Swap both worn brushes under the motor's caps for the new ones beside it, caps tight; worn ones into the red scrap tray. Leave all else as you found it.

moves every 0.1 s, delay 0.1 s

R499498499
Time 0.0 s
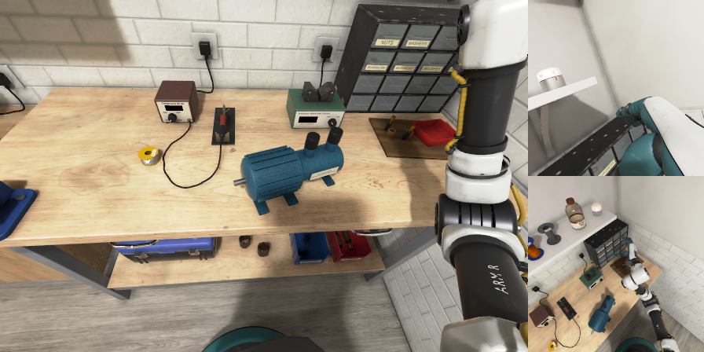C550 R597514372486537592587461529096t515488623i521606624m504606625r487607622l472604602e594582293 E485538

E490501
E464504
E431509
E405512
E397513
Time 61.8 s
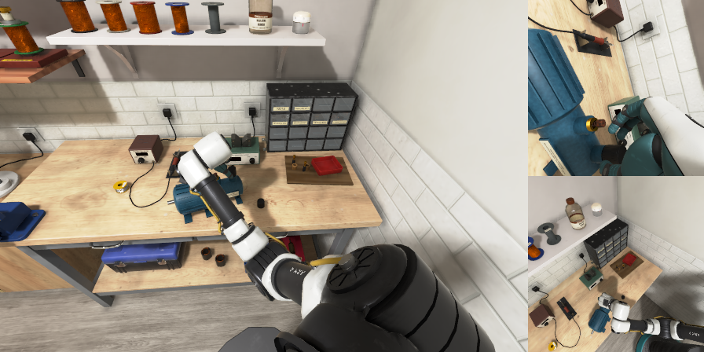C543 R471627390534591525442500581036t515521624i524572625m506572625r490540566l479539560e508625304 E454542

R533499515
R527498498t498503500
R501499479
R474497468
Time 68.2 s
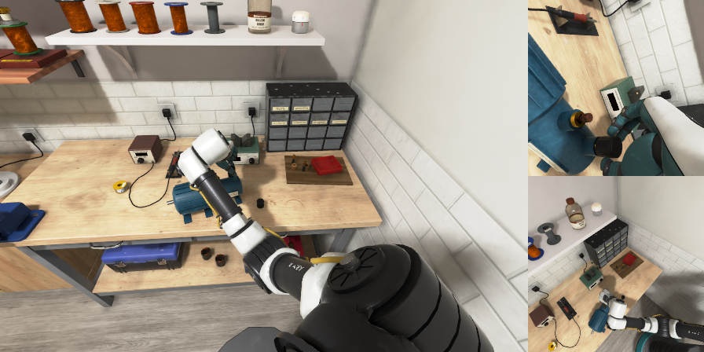C543 R475628391539591515464500593027t515526624i524568625m506568625r490540566l479539560e506623306 E454542

R500498500500513499500t500504500i500495500m500495500
Rt500499500i500495500m500495500
R501498498501491500500i499500500m500494500
R501498497501475500500t501506499i499498499m500498499
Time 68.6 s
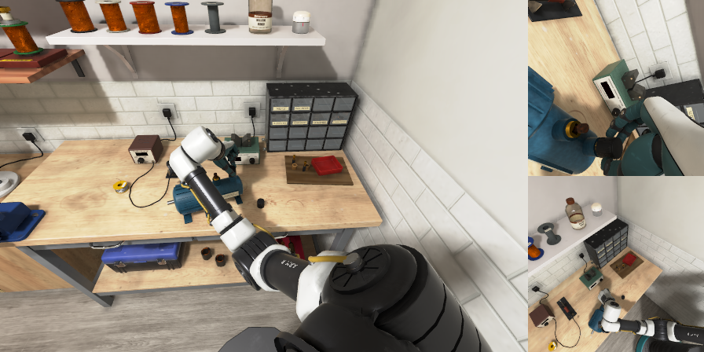C543 R476628391542591508479500598023t515525625i524564626m506562626r490540566l479539560e501620306 E454542

R502498495500459500500t501515497i499495499m500497498r500500498l500500498
R502498495500449500500t502521494i499491497m500494496r500500497l500500497
R503497496500446501500t502520494i499489497m500492496r500500497l501500497
R503498496500448501500i498488496m499491496r500500497l501501497
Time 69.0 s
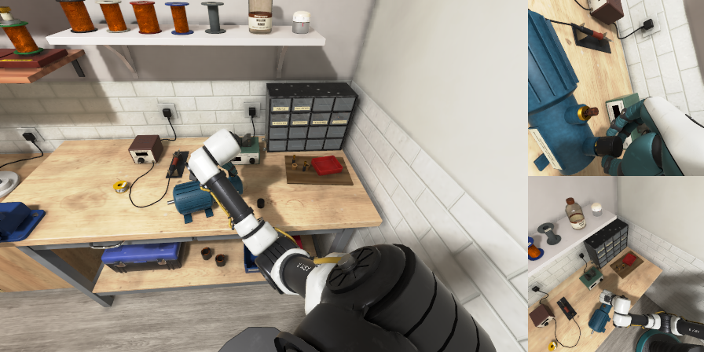C543 R476628391532590529433500574020t515529624i524565626m506562625r490540563l479539558e514625306 E454542

R503497497500450501500r500500497
R503498497500451500500r500500497l500500498
R503497498499451500500m500492497r500500497l500500498
R504497498499451500500
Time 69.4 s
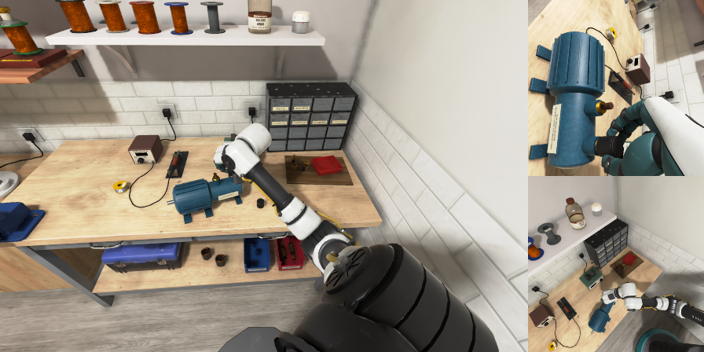C543 R475628391508590542402501518019t515529624i523565626m506561625r490540560l479540555e540620315 E454542

R505497499499450501500t501519494r500501498l500501498
R505497500499449501500
R505496501499447500500
R504495502499448500500r499501499l500501499
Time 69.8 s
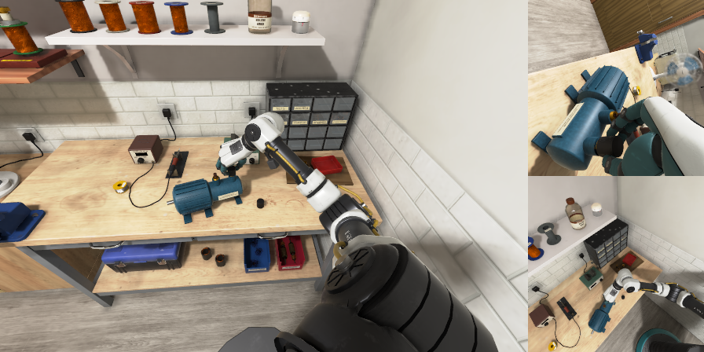C543 R476628391481591538411501454019t514529624i523565626m506562625r491541558l479541552e551607324 E454542

R503495502500453500500
R502496500500464501500
R501497498499479500500r500501499l500501499
hold
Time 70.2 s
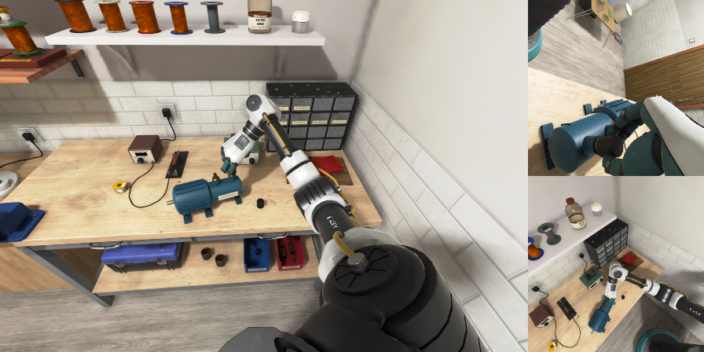C543 R476627391463590522448500414019t514529624i523565626m506562625r490542557l478542552e535600332 E454542

hold
hold
R500498499
hold
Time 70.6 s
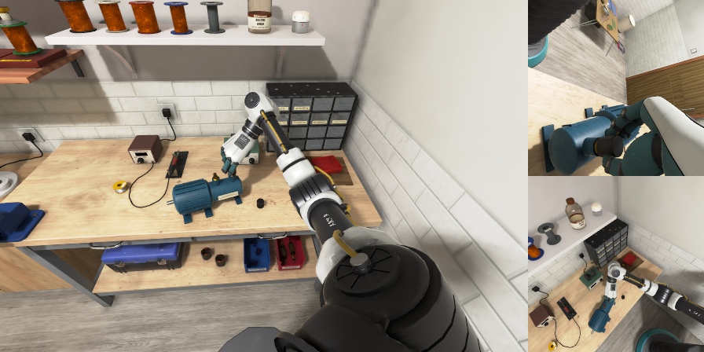C543 R476627391463591520451500413019t514529624i523565626m506562625r490542556l478542551e532599333 E454542

R500494499
R501484499
R505481500501503500500
R515493502500508500500
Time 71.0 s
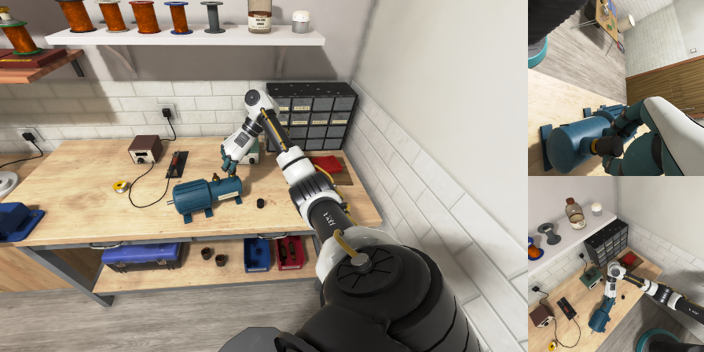C543 R476624391463591520451500413019t514529624i523565626m506562625r490542556l478542551e532598333 E454542

R524510504499513500500
R529520506499515500500
R531525506499516499500
R529525506499516500500
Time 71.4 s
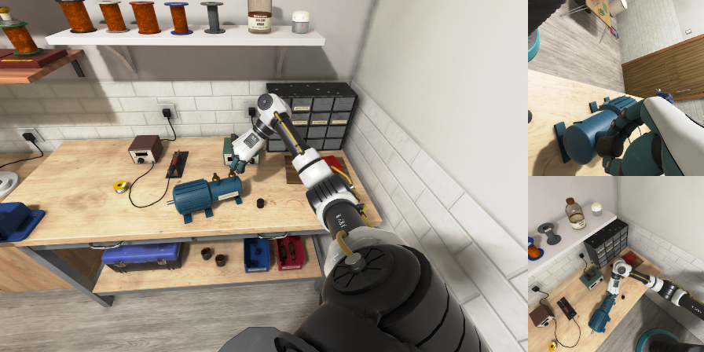C543 R485628394467591525438499422019t514529624i523565625m506562625r490542556l478542551e542599333 E454542

R528524506499516500500
R527523505500517500500
R525523505500517499500
R521522503499518500500
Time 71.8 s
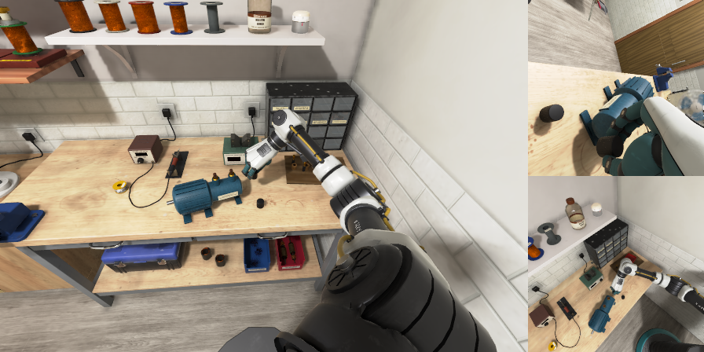C543 R495638396474592530422499437019t514529624i523565625m506562625r490542556l478542551e556599328 E454542

R515521502499519500500
R509519501499520500500
R504518500499520499500
R501516499499520499500
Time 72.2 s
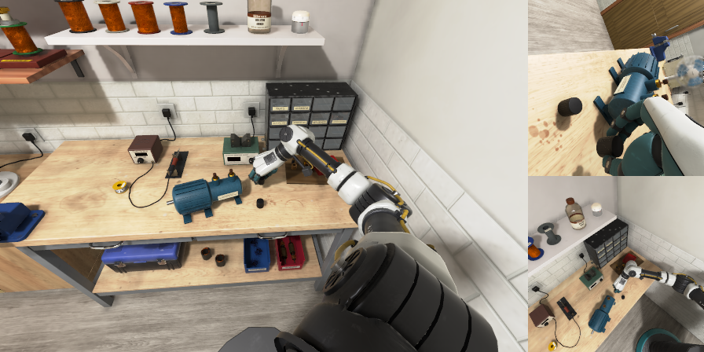C543 R501646398482592534409498458019t514529624i523565625m506562625r490542556l478542551e566598324 E454542

R499516498499520499500
R498514498500518500500
R498513498500516500500
R499512499500514500500
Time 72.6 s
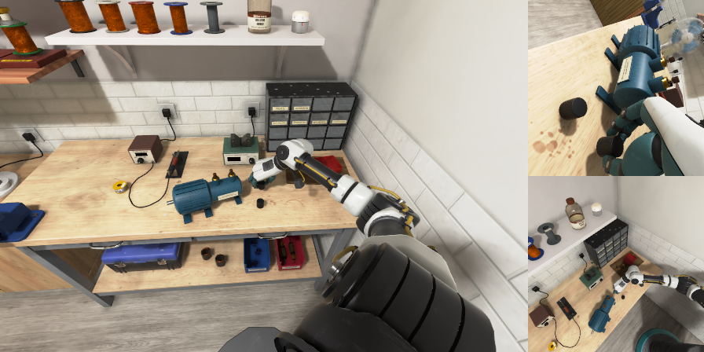C543 R501653398492593536402498482019t514529624i523565625m506562625r490542556l478542551e569601320 E454542

R499512499500511499500
R499511499500506500500
R499508499500502500500
hold
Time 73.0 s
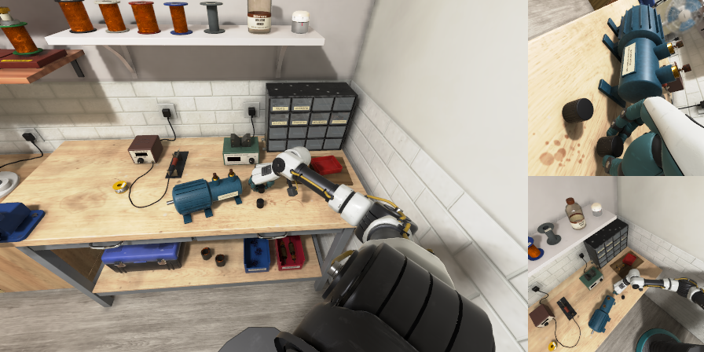C543 R501657398497593537400498495019t514529624i523565625m506562625r490542556l478542551e569605317 E454542

hold
R500499499
hold
Rt502515496i499489497m500493497r500501500
Rt501506499i500496499m500497499
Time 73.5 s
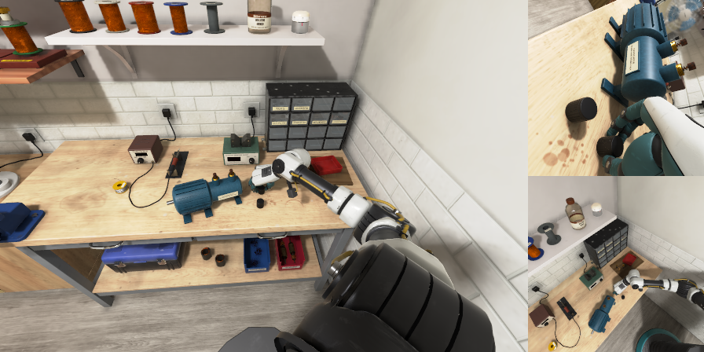C543 R501659398497593536400498495019t514529624i523565625m506562625r490542556l478542551e568606316 E454542

Rt500499500i500501500m500501500r500499500
Rt500498500i499503500m500503500r500499500
Rt500496500i499505500m500505500
Rt501493500i500508500m500510500r500499504l501498502
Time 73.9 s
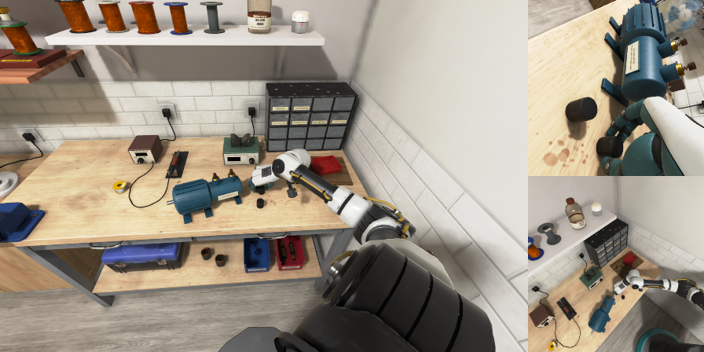C543 R501659398497593536400498495023t514527625i524566626m506564625r490542556l478542551e568606316 E454542

Rt501495500i500505500m500508500r500499503l500499502
Rm500504500r500499507l500499504
R500497499l500499503
R499488499l501498504
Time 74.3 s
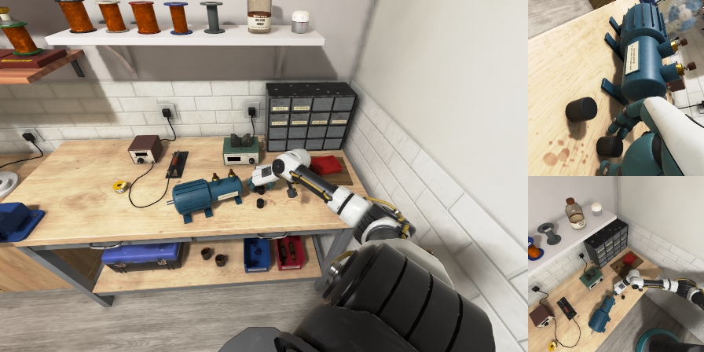C543 R501659398497593536400499495037t514521624i523573626m506573625r490541560l478541554e568606316 E454542

R499477499r500500502
R499463499r500500502l501499503
R500454498l500500502
R500452498
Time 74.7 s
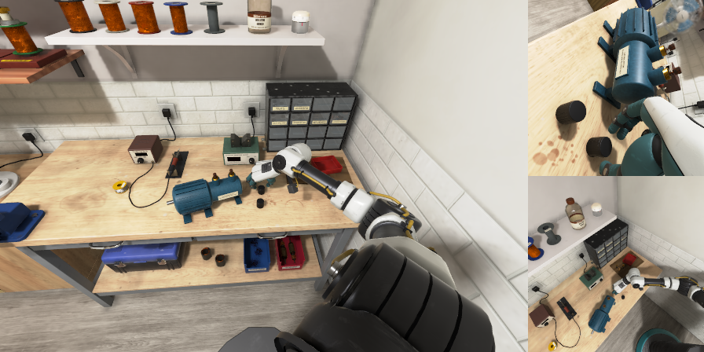C543 R501652398497593536400499495037t514521624i523573626m506572625r490540565l479539558e571601318 E454542

R500458498l500500501
R499472499
R499486499
hold
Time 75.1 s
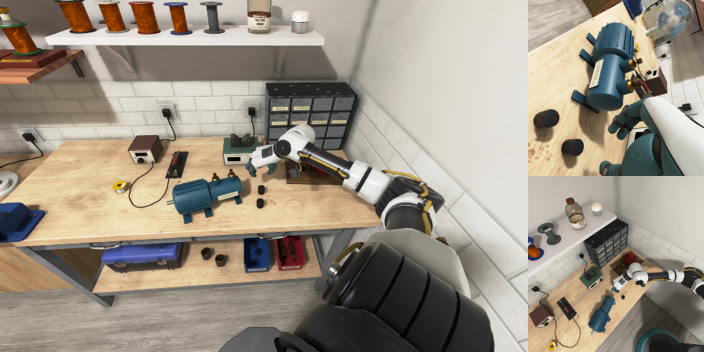C543 R501637398497593537400499495037t514521624i523573626m506572625r490540566l479539559e577589322 E454542

hold
R500499499
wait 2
R499499499
hold
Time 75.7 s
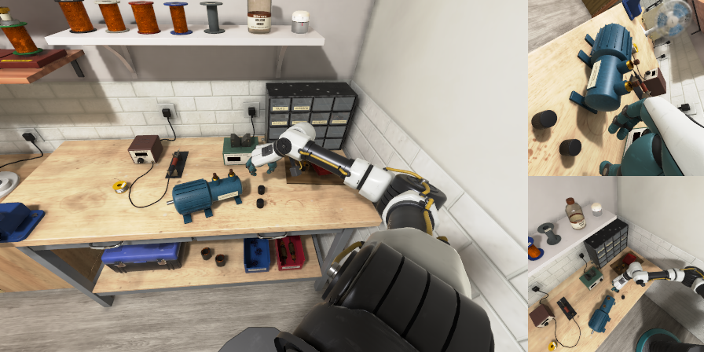C543 R501636398497593536400499495037t514521624i523573626m506572625r490540566l479539559e577588322 E454542

hold
R500499499
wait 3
Rt500494501i499507501m500492496
Rt500483502i496519502m499481483
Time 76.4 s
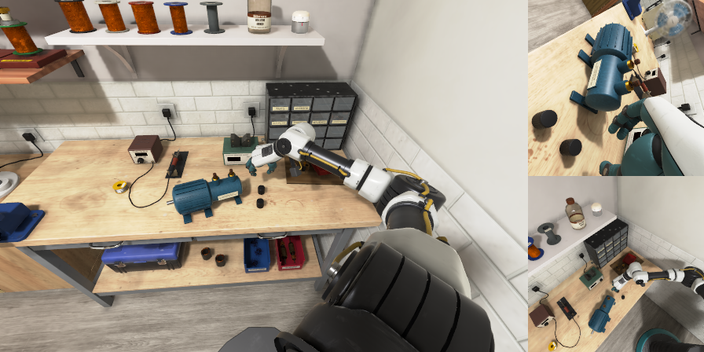C543 R501636398497593536400499495037t514521624i523573626m506572625r490540566l479539559e577589322 E454542

Rt501473500i494527499m499474464
Rt501475497i494524496m500481457
Rt501484497i496513497
Rm501498490
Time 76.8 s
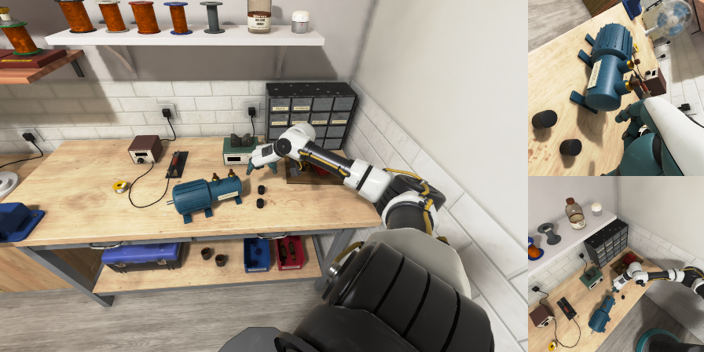C543 R501636398497593536400499495062t515495625i518600625m505544588r490540566l479539559e577589322 E454542

Rt500497499m501500496
Ri499500500
R499494499t499509501i499486501
R499483499t500517502i500489502
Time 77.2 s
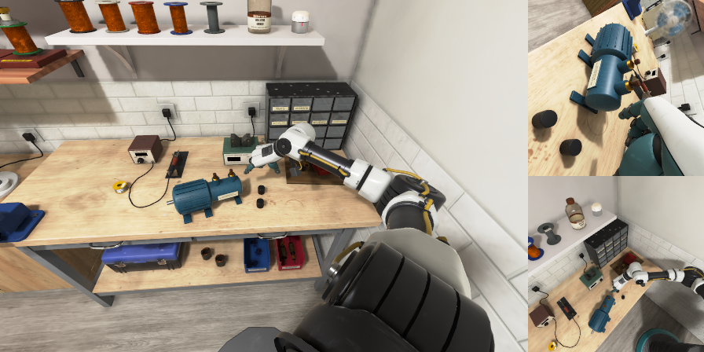C543 R501636398497593536400499495072t515488623i515605624m506543575r490540566l479539559e577589322 E454542

R497469498t500515501i500486500
R493456497501501500500t500512500i500489500
R483454493t500511500i500489500
R467464488501501500500t500513500i500488500
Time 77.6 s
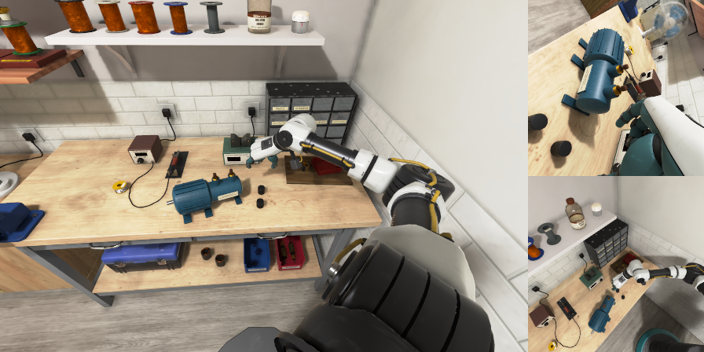C543 R500627398497593537400499495045t515505625i515587625m506543574r490540566l479539559e579581324 E454542

R453478484501501500500t500511500i500488500
R443490482502501499500t500509500i500488500
R441495482503501499500t500509500i500495500
R442499481t500508500i500495500
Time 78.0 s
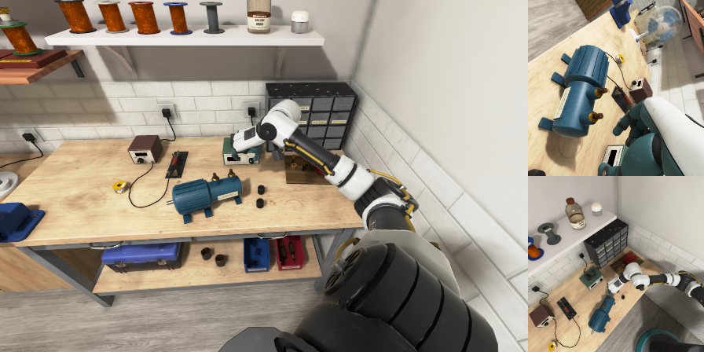C543 R485617393497592538400499496024t515519625i515572626m507543574r490540566l479539559e564598325 E454542

R448501482502502500500t500502499i500494499
R458506484502502500500t500500499i500498500
R470510488t500504499i500496499
R485514493502501499500t500512498i501490498m500500497r500500498l500501498
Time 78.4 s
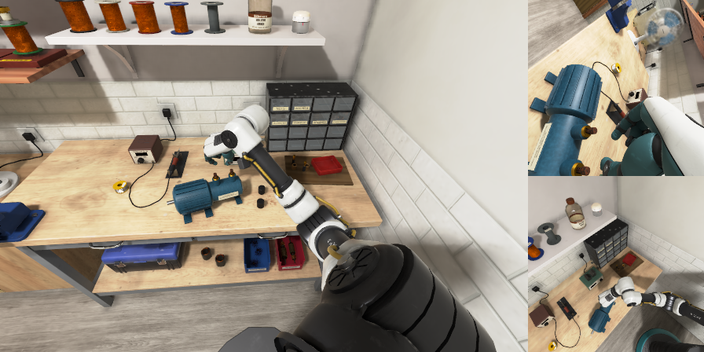C543 R466618387498591541400499498015t515525624i515566625m507543574r490540566l479539559e535615320 E454542

R495513497t500499500i500501500m500500499r500500499l500500499
R500509499t500497501m500500501r500500501l500500501
hold
hold
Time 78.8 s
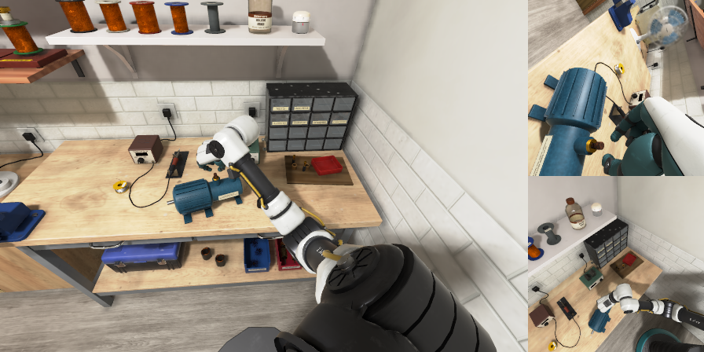C543 R462623386500591542400500499011t515528624i516565625m507543573r490540565l479539559e529619316 E454542

hold
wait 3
R500497498
hold
hold
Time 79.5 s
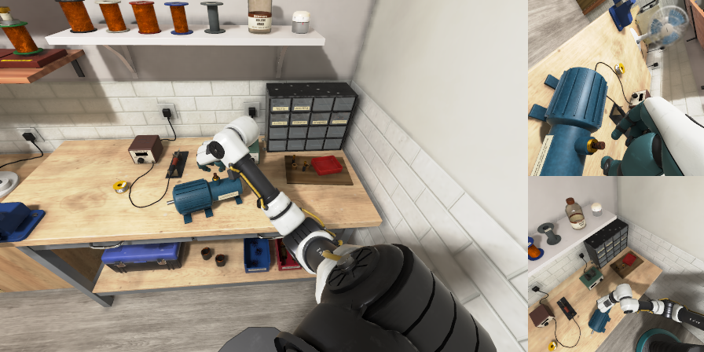C543 R462623386500591542400500499013t515527624i515567625m507543574r490540566l478539560e529619316 E454542

hold
R499507498
R498514498
R498514498
hold
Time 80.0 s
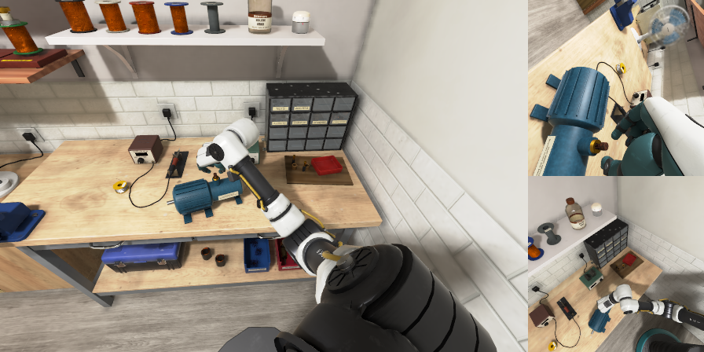C543 R462626386500591542400500499013t515527624i515567625m507543574r490540566l478539560e529620315 E454542

hold
hold
R501499498t500505500i500496500
hold
R501499499t500505500i500496500
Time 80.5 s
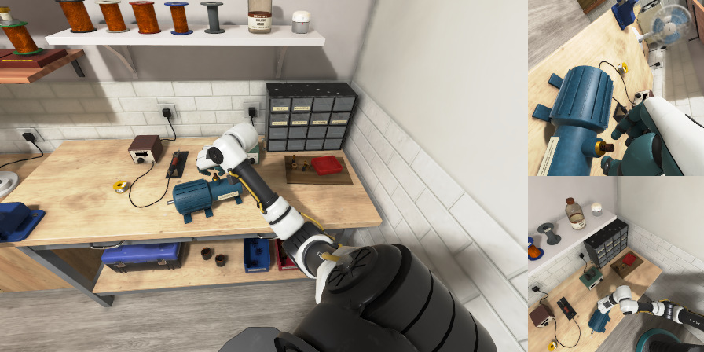C543 R462628386500591542400500499012t515528624i515566625m507543574r490540566l478539560e529621314 E454542

Rt500504500i500496500
Rt500504500i500496500
Rt500504500i501496500
Rt500504500i501495500
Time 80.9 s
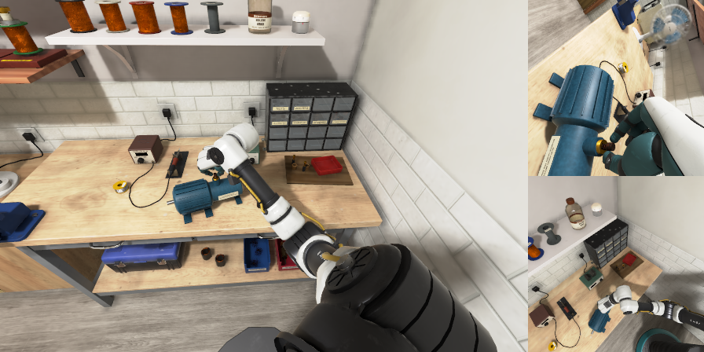C543 R462628386500591542400500499003t515534624i516561625m507543574r490540566l478539560e530621314 E454542

Rt500504500
Rt500503499i500497499
Rt501508497i501493497m500500498r500500498l500500498
Rt501512495i502489495m500500497r500500497l501500497
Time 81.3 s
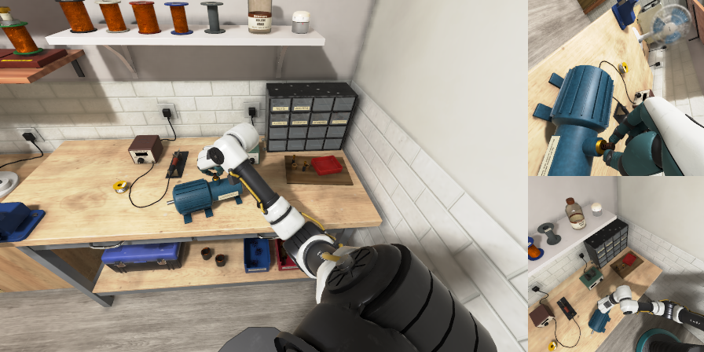C543 R462628386500591542400500499000t515536625i516559626m507543574r490540566l478539560e530621314 E454542

Ri502488496m500500497
R500494498t501512496m500500497r500500497l501501497
R500489498m500500497r500500497
R499482498m500500497r500500497l500500498
